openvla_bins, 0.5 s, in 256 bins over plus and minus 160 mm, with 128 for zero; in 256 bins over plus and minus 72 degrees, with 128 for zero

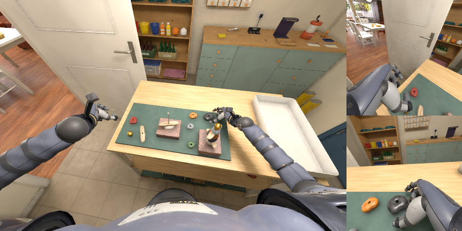R 252 3 787, -61 25 75, 38 -74 55, 57, tips 15 -2 124, 15 96 125, 6 44 75, -10 41 66, -22 39 60. L -280 -13 571, 41 7 91, 77 51 -39, 24, tips 16 -20 106, 17 -74 108, 6 -43 74, -10 -40 66, -21 -39 60. Base. Head -5 53. Camera 684, 0 -60 -80

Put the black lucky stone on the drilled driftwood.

115 133 143 128 127 127 107 128 134 128 128 122 128 128 128 128 128 128 128 128 128 128 128 128 128 128 128 128 64 128 128 128 128 128 128 128 128 128 128 128 128 128 128 128 128 128 128 128 128
